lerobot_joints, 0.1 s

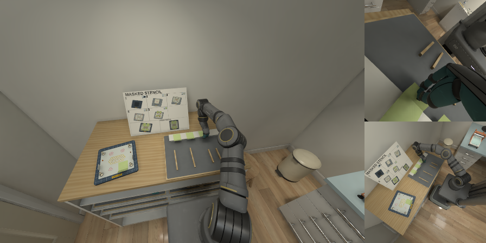R joints 30 68 52 51 136 -106 9, 523 -91 41, 15 0 -99, -99 0 -15, 0, tips 12 38 103, 18 45 105, 1 44 106. Torso joints 581. Base. Camera 22 145 660, 73 -13 -68, -17 -99 0
{"j1.pos": 29.7, "j2.pos": 67.6, "j3.pos": 51.6, "j4.pos": 50.7, "j5.pos": 136.4, "j6.pos": -106.2, "j7.pos": 8.5, "grip.pos": 0, "thumb_x.pos": 12.3, "thumb_y.pos": 37.8, "thumb_z.pos": 103.2, "index_x.pos": 18.2, "index_y.pos": 45.2, "index_z.pos": 105.1, "middle_x.pos": 0.9, "middle_y.pos": 44.3, "middle_z.pos": 105.8, "t1.pos": 581.4, "forward.pos": 0.0, "left.pos": 0.0, "turn_left.pos": 0.0}

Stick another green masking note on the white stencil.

{"j1.pos": 29.4, "j2.pos": 68.1, "j3.pos": 51.4, "j4.pos": 50.1, "j5.pos": 136.2, "j6.pos": -106.5, "j7.pos": 8.4, "grip.pos": 0, "thumb_x.pos": 15.9, "thumb_y.pos": 60.8, "thumb_z.pos": 91.2, "index_x.pos": 16.2, "index_y.pos": 26.1, "index_z.pos": 95.1, "middle_x.pos": 3.8, "middle_y.pos": 32.3, "middle_z.pos": 97.8, "t1.pos": 581.2, "forward.pos": 0.1, "left.pos": 0.1, "turn_left.pos": 0.0}
